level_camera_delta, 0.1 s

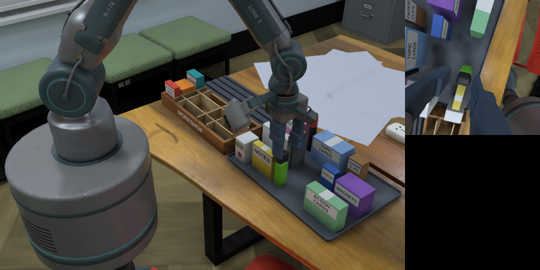R 168 675 870, 0 100 0, -83 0 -55, 43. Base. Camera 1556, -2 58 82, 100 3 0

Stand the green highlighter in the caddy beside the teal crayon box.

R500518501 B500500500
